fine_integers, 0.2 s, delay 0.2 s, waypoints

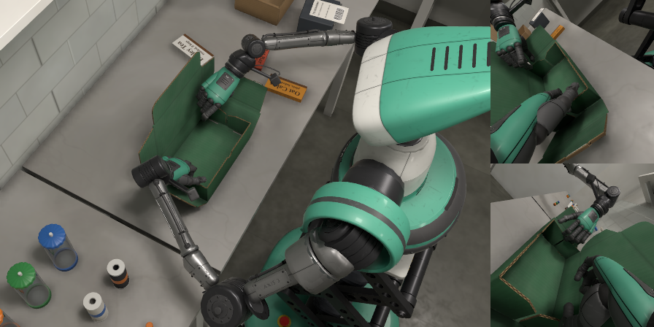R 502 -84 87, 29 22 -93, 5 97 24, 25, tips 17 19 106, 16 75 108, 6 44 74, -10 40 66, -21 39 59. L 465 158 62, 5 14 -99, 3 99 14, 0, tips 64 -96 80, 23 -81 105, 5 -84 111, -14 -77 106, -32 -69 91. Base. Camera 70 706 1321, 19 -48 -85, -89 -46 6
50175,-8437,8729,1225,28319,3404,2519,1664,1887,10624,1641,7453,10751,613,4358,7441,-961,4042,6616,-2130,3910,5932,46529,15758,6214,441,30876,2205,0,6418,-9554,7970,2300,-8119,10537,513,-8437,11082,-1358,-7727,10566,-3166,-6862,9101,0,0,0

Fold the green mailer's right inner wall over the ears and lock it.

48781,-10697,12530,1062,30048,4777,2538,1712,1880,10625,1600,7494,10767,613,4433,7437,-970,4023,6567,-2062,3842,6028,46705,16035,5207,303,30917,2676,0,6461,-9574,7972,2392,-8193,10659,270,-8480,11267,-1354,-8127,10666,-3167,-6850,9096,3,10,7
